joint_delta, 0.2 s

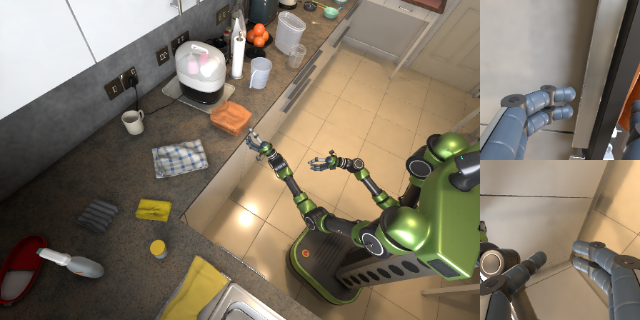R joints 9 -27 131 83 -44 100, 467 -130 721, 70 43 -57, -44 -37 -82, 32, tips 0 -25 146, 12 24 146, -12 23 147. L joints -19 25 72 36 41 132, 809 89 840, 98 18 -3, 3 0 100, 68, tips 0 93 135, 12 8 133, -12 8 133. Torso joints 355. Base. Camera 346 778 1903, 31 -44 -84, -73 -68 9

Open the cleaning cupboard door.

R500500500500500500501i500501500m500501500 L504510485494502509499t500500501i500500500m500500500 B500500500
